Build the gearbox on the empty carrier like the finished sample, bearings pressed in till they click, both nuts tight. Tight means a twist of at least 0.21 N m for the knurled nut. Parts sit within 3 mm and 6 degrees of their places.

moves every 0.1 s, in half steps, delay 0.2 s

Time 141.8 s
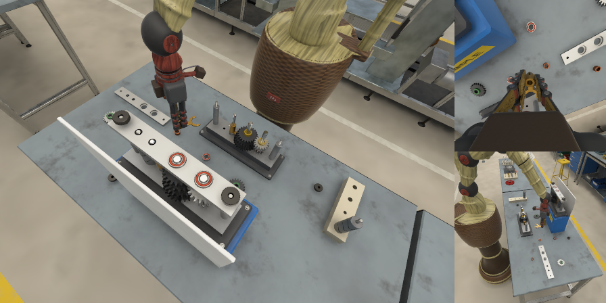C559 R477633354499600499460500592019e528483394

R607462513500584497500
R603462512500580497500
R597464512500576497500
R578472512501562496500
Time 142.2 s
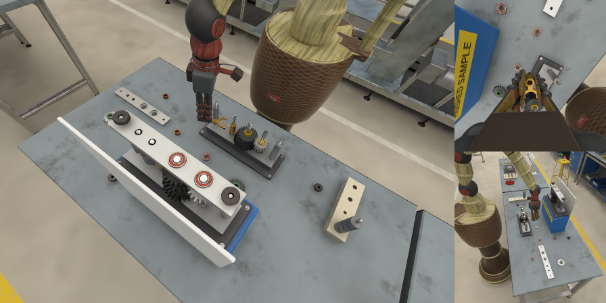C559 R499625356499600499520501598019e543472398

R554480509501544496500
R526488504500522497500
R507494504
hold
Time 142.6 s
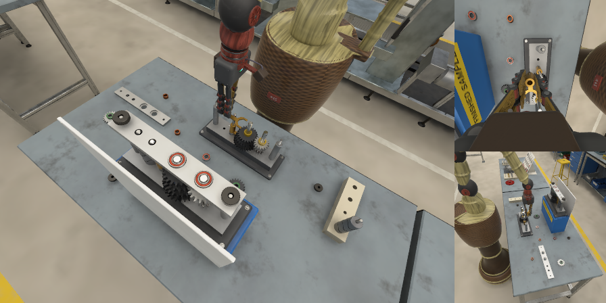C559 R514620358500600500557500582019e554466402

hold
R500496503500500500500
hold
R512498508
R526502518499500501500
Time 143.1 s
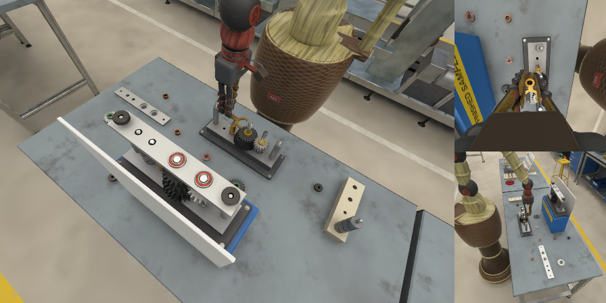C559 R514620358500600500558500582019e555465403

R534506525
R532508524499498501500
R522510514
R509512508
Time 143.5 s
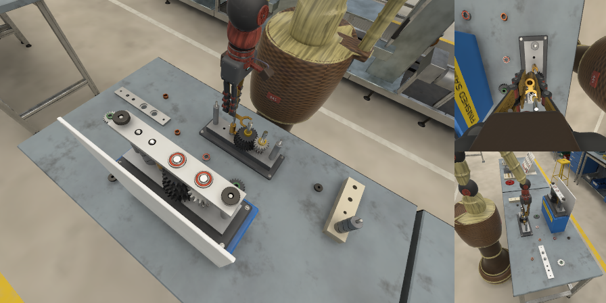C559 R518621361499600499558501582019e557464404

R500512503
R499510501500500500500
R500506503
R503508506
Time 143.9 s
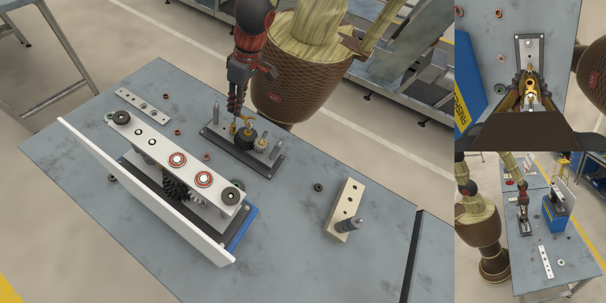C559 R521625363499600499557501582019e557465403

R503510506
R502510504
hold
hold
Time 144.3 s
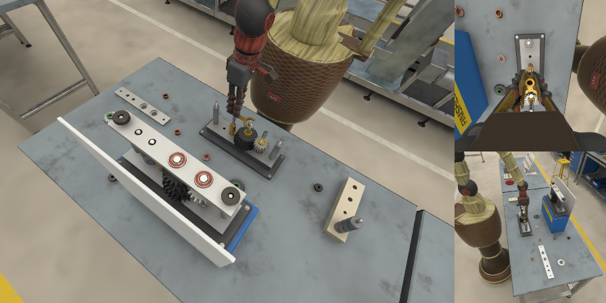C559 R521625363498600499557502582019e557466403

hold
hold
R503498506
R503486506
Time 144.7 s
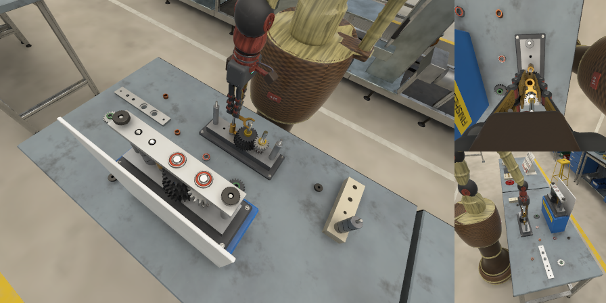C559 R520625363498600499557501582019e556466403

R500474503
R496468502
R484476494
R474488487501502499500
